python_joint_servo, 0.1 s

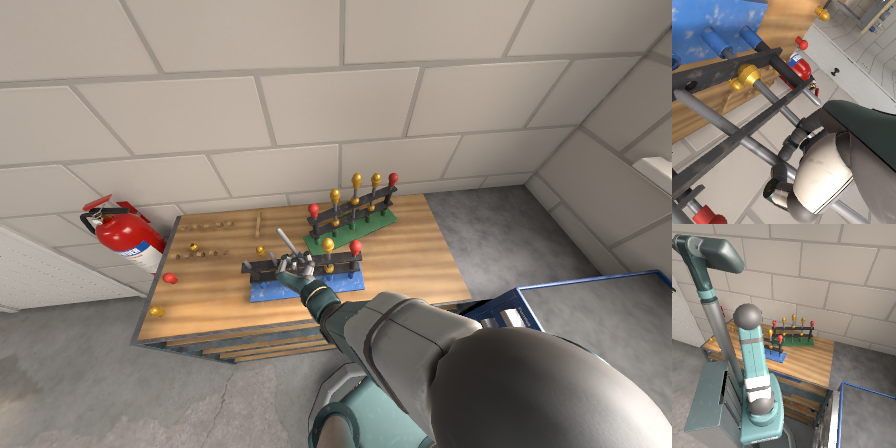R joints -93 21 140 -59 -95, 72 534 225, 56 82 -11, -82 54 -19, 1, tips 19 34 106, 20 55 108, 6 45 63. Torso joints 651. Base. Head 53 54. Camera -17 231 763, 35 47 -81, 80 -60 0
arm.servo_j([-1.614, 0.361, 2.444, -1.024, -1.659])
arm.gripper.move(0.001)
arm.move_thumb(0.019, 0.034, 0.106)
arm.move_index(0.020, 0.055, 0.108)
arm.move_middle(0.006, 0.045, 0.063)
torso.move(0.651)
base.move(0.000, 0.000, 0.000)
head.move(0.932, 0.949)

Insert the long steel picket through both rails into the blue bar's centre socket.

arm.servo_j([-1.613, 0.363, 2.445, -1.028, -1.659])
arm.gripper.move(0.000)
arm.move_thumb(0.020, 0.034, 0.106)
arm.move_index(0.020, 0.054, 0.108)
